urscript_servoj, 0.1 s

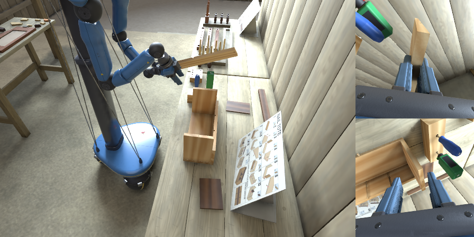R joints -9 -5 135 11 -99 19, 450 -113 282, 46 27 -85, 1 95 31, 46. L joints -31 -26 87 -147 -58 106, 403 139 210, 93 -3 36, -22 73 64, 16. Torso joints 757. Base. Camera 609 -1148 993, -12 71 -69, 99 16 -1
servoj([-0.1603, -0.0932, 2.3588, 0.1940, -1.7289, 0.3298]) # right
rq_move(129) # right
servoj([-0.5440, -0.4511, 1.5126, -2.5710, -1.0037, 1.8513]) # left
rq_move(212) # left
set_torso([0.757])
set_base([0.000, 0.000, 0.0000])

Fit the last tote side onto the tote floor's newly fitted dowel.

servoj([-0.2227, 0.0314, 2.3514, 0.2108, -1.7555, 0.4236]) # right
servoj([-0.6012, -0.3923, 1.4768, -2.6138, -1.0467, 1.9173]) # left
rq_move(255) # left
set_base([0.000, 0.000, 0.0001])
